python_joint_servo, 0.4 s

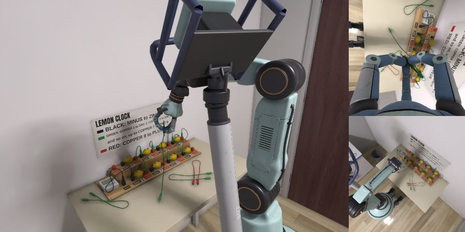R joints -5 -20 110 12 62 15, 357 76 340, 30 22 -93, 93 -28 24, 7, tips 0 -11 129, 12 5 132, -11 4 132. Torso joints 195. Base. Camera -300 563 697, 72 -60 -34, -65 -76 -4
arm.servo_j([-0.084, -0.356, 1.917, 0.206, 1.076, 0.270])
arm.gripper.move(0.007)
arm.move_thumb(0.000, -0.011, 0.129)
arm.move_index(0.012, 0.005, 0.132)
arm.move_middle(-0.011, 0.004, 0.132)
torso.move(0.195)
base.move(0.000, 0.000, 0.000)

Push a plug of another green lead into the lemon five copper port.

arm.servo_j([-0.223, -0.463, 1.699, -0.016, 1.170, 0.067])
arm.gripper.move(0.000)
arm.move_thumb(0.000, -0.011, 0.130)
arm.move_index(-0.003, 0.001, 0.121)
arm.move_middle(0.005, 0.001, 0.121)
